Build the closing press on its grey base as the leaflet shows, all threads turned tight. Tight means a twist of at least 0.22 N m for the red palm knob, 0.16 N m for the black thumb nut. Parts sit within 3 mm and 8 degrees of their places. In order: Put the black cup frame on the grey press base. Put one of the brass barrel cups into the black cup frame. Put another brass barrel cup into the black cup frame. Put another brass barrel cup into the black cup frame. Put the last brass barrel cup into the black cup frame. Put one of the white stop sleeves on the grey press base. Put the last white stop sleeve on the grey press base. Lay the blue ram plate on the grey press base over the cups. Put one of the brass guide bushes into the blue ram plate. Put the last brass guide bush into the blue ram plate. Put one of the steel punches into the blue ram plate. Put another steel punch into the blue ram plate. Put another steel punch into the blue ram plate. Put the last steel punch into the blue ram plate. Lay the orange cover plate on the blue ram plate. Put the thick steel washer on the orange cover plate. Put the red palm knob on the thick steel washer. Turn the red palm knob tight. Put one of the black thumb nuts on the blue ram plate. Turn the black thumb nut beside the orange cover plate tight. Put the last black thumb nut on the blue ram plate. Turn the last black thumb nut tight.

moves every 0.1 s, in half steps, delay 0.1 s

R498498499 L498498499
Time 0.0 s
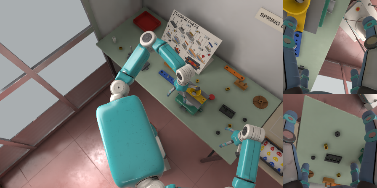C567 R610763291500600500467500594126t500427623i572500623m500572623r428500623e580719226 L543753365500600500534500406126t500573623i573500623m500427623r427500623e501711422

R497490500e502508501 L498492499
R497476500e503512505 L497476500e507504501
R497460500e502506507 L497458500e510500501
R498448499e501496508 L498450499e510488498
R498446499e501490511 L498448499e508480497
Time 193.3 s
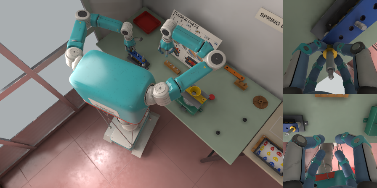C567 R526745428500600500499500400030t500479623i521500623m500522623r479500623e582705384 L465792473504600497570495428021t500517623i517500624m500483623r483500623e392724485

Lt500501500i501500500m500499500r499500500
L499498498t500502500i502500500m500498500r498500500
Lt500503500i503500500m500497500r497500500
Lt500504500i504500500m500496500r496500500
Lt500502500i505500500r496500500
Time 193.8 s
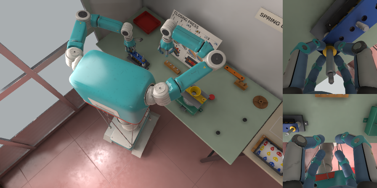C567 R526745428500600500499500400030t500479623i521500623m500522623r479500623e582705384 L465793473504600497570495429026t500520623i520500624m500480623r481500623e392725485

Lt500501500i503500500
hold
Lt500501501
hold
Lt500501500
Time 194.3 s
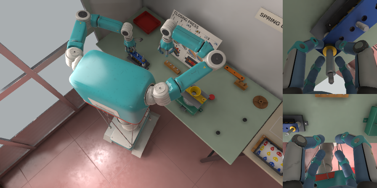C567 R526745428500600500499500400030t500479623i521500623m500522623r479500623e582705384 L465793473504600497570495429031t500522623i523500624m500478623r477500623e392725485

hold
Rt500499500i501500500r499500500
Rt500492503i511500503m500507503r488500503
Rt500476505i537500504m500523505r463500503 Li500500499
Rt500462503i556500496m500540502r444500496
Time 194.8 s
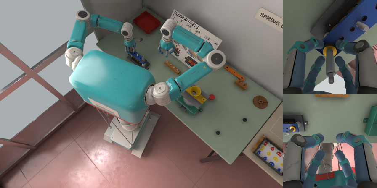C567 R526745428500600500499500400038t500474625i527500625m500526625r473500625e582705384 L465793473504600497570495429032t500523623i523500624m500478623r477500623e392725485

Rt500462498i560500484m500542497r440500484
Rt500471495i542500482m500531495r458500483
hold
Ri511500492r490500492
Rr495500496
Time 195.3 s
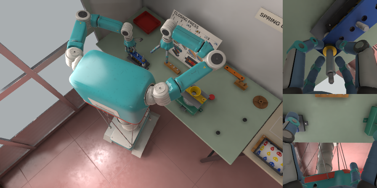C567 R526745428500600500499500400126t500429623i592500612m500571624r407500612e582705384 L465793473504600497570495429032t500523623i523500623m500478623r477500623e392725485

hold
R500504500500502500500t500504501m500496500 L499490498
R505534515500506500500t500513500m500488500 L499456498
R509568533500510500500m500488500 L497420499
R512584541500514500500t500510499m500489499 L493404499
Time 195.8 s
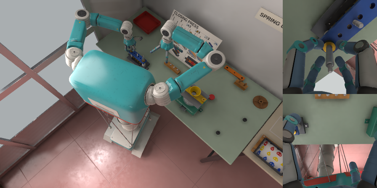C567 R527750430500600500497500400115t500436624i596500609m500565624r405500609e582707384 L465787473504600497570495429032t500523623i523500623m500478623r477500623e392723485

R512586541502514499500t500506500m500489500 L487404495
R512584541502514499500t500505500m500489500 L474408487501500502500
R512584541500514500500t500505500m500488500 L462412480503500503500
R512586541500514500500t500506500m500488500 L455414479503500503500e463444491
R511586539502514499500t500507500m500488500 L455414479502500504500e464444488
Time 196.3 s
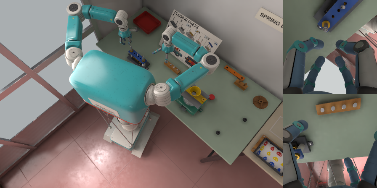C567 R531774442500600499483499401088t500446623i596500609m500548623r404500609e580721389 L458763470503600499570497429032t500523623i523500623m500478623r477500623e386710484

R511584539502514499500t500508500m500488500 L454414477502500505500
R511584539502512499500t500508500m500488500 L458420480
R508582527502508499500t500508500m500488500 L472450486
R503574512t500510500m500488500
R502544504t500512500m500488500e496518500
